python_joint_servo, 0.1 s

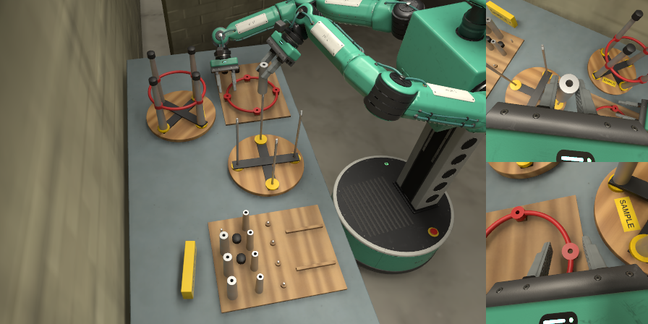R joints 72 53 -84 53 -48 76 -94, 698 -431 57, 8 70 -71, 99 -12 -1, 49. L joints 109 -5 -92 79 64 -91 -88, 654 -154 351, 70 10 -71, 13 -99 0, 28. Torso joints 556. Base. Camera 1021 787 1172, -19 -59 -79, -95 30 0
right.servo_j([1.264, 0.921, -1.462, 0.928, -0.832, 1.328, -1.639])
right.gripper.move(0.049)
left.servo_j([1.904, -0.088, -1.611, 1.386, 1.120, -1.586, -1.544])
left.gripper.move(0.028)
torso.move(0.556)
base.move(0.000, 0.000, 0.000)

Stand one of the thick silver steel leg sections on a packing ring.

left.servo_j([1.895, -0.095, -1.614, 1.389, 1.121, -1.591, -1.537])
left.gripper.move(0.000)
